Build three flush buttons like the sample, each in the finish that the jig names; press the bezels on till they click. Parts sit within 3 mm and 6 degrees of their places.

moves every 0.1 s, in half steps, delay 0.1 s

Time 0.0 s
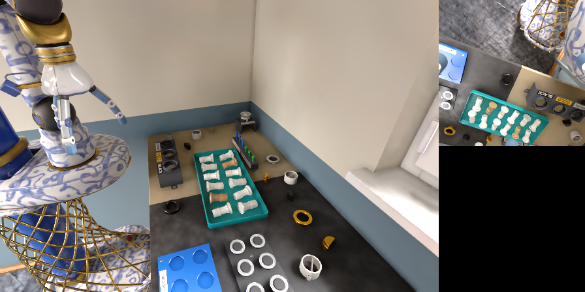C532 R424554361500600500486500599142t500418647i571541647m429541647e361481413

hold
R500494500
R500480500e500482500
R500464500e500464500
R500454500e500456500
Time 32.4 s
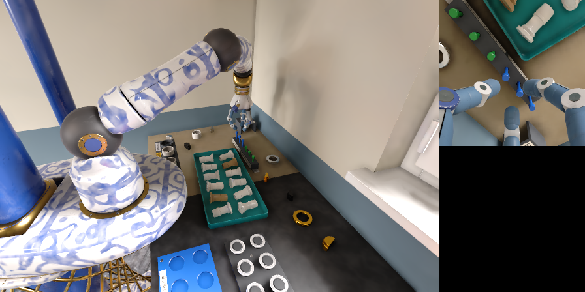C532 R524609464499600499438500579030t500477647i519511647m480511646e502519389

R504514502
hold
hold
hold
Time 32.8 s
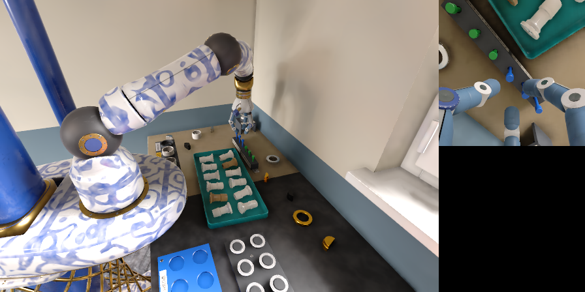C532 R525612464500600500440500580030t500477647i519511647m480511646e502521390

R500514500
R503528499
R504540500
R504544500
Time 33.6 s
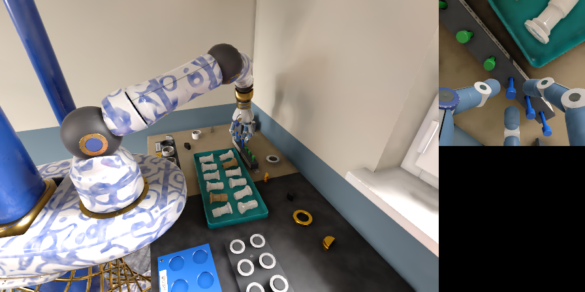C532 R525624464500600500439500580030t500477647i519511647m480511646e503527392

R500504500
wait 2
Rt500503500i497498500m502499500
Rt500505500i495497500m504498500
Rt500505500
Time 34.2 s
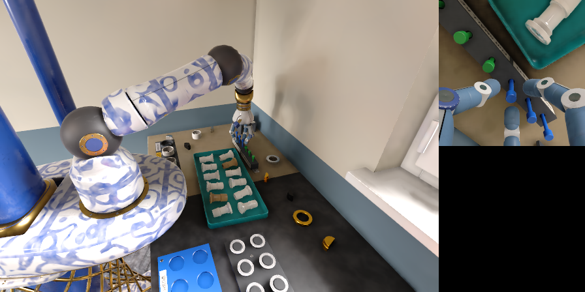C532 R525625464500600500439500580029t500477647i519511647m481511646e503528393

Rt500505500i495497500m504498500
Rt500505500i495497500m504498500
Rt500505500i495497500m504498500
Rt500505500i495497500m504497500
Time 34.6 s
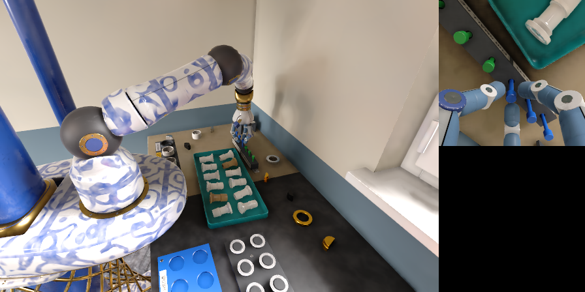C532 R525625464500600500439500580017t500484647i513508647m485509646e503528393

Rt500505500i495497500m504497500
Rt500505500i495497499m504497500
Rt500503498i495497497m504498498
Rt500508495i489493492m510494493
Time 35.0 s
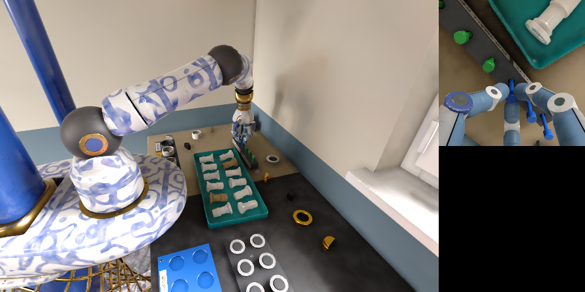C532 R525625464500600500439500580009t500488648i510506648m488507647e503528393

Rt500512492i484490488m516491489
R498496499t500513493i484491489
R498482499
R500462500e501486489
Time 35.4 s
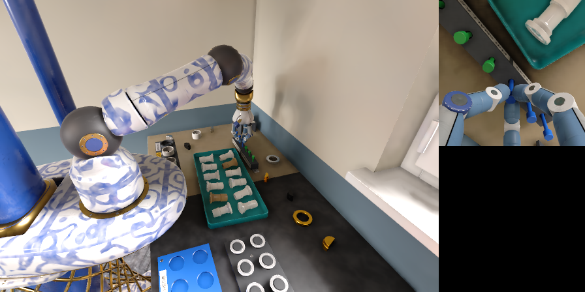C532 R525624464500600500439500580006t500489646i508505646m489506646e503528393

R499432497
R491408496m515491491
R463400489
R434406481
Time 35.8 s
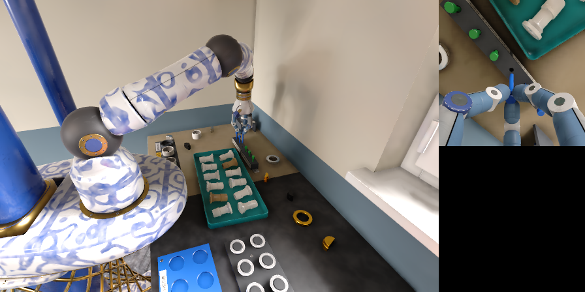C532 R525611464500600500440500580006t500489646i508505646m489506646e502520389

R408430475
R388458469e468430469
R377478469e468440475
R374492467e463448484
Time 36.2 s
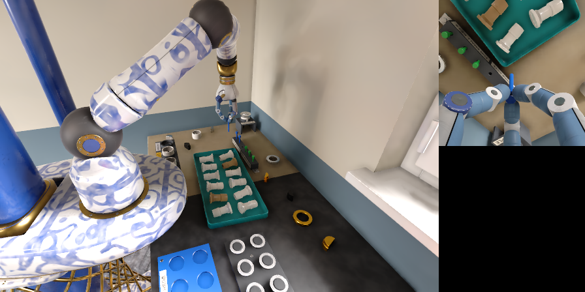C532 R506595459501600501440500580006t500489646i508505646m489506646e496503382

R374500467e460454491
R372502466e457458497
R375504465e457462501
R372506466499500502500e454466507
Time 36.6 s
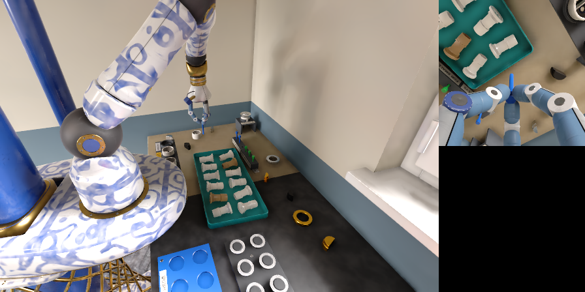C532 R479594452501600501440500580006t500489646i508505646m489506646e486492380

R375512468e454474516
R385518470e458482522
R413528477e472494526
R444534486e486506529
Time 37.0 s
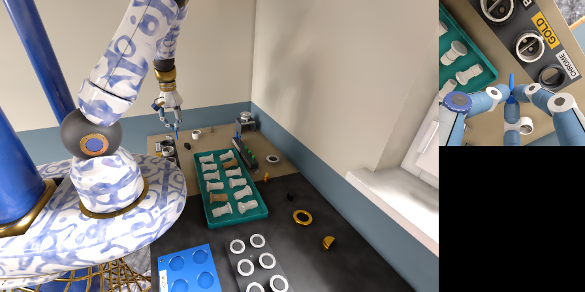C532 R452596445501600501440500580006t500489646i508505646m489506646e476485382

R474526494e497508519
R492514498e503506508
hold
hold
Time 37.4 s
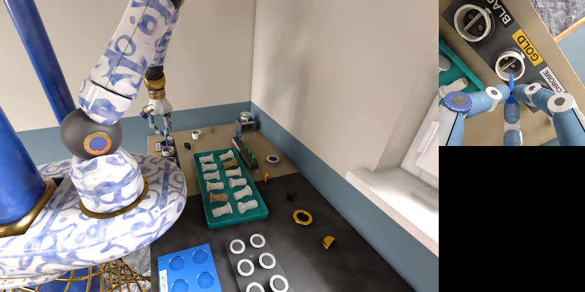C532 R445601443500600500440500580006t500489646i508505646m489506646e474486387

hold
R499514502
R498530504497500501500
R498540504i485492491m515490491
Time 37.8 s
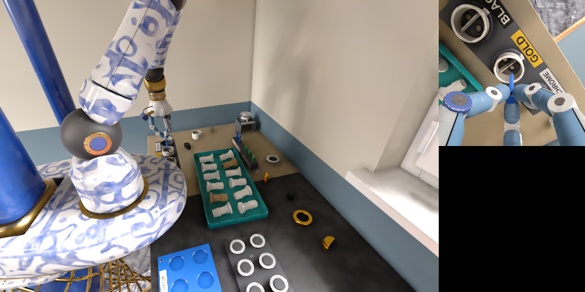C532 R444604443500600500440500580006t500489646i508505646m489506646e474487388

R499544502
R500536500
R500526500
R500518500
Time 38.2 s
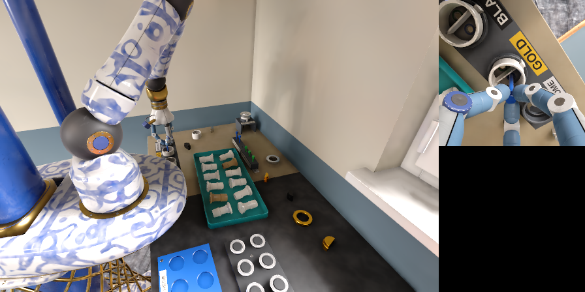C532 R444613444500600499440501580006t500489646i508505646m489506646e475492394

R498516499
R498512499
R499508502
hold
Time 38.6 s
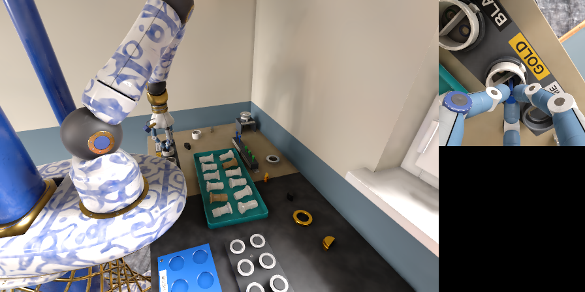C532 R444616444500600499440501580006t500489646i508505646m489506646e475494396

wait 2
Rt500506497i492496496m508495496
Rt500500499i499500500m501500500
Rt500499500i501500500m499500500
Rt500499500i501501500m499501500
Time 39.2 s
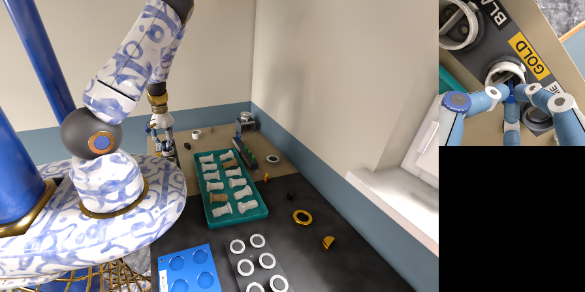C532 R444616444500600499440501580008t500488646i509505647m488507647e475494397

Rt500498500i502501499m498501499
Rt500497499i502501499m498501499
Rt500492500i508505500m494504500
Rt500494500m495503500
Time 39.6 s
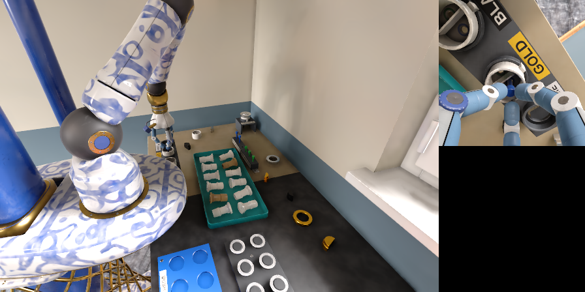C532 R444616444500600499440501580013t500485646i511507646m486508646e475494397

hold
Ri503501500
hold
hold
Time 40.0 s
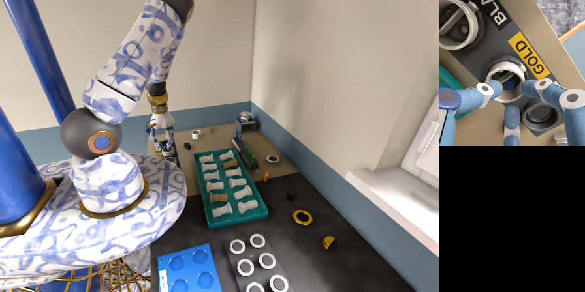C532 R444616444500600499440501580026t500480646i518510647m482511646e475494397

hold
hold
R501482498t500495500i503502500m497502500
R505464503t500490500i508505500m492505500
R527454518500502500500t500485500i513508500m488507500
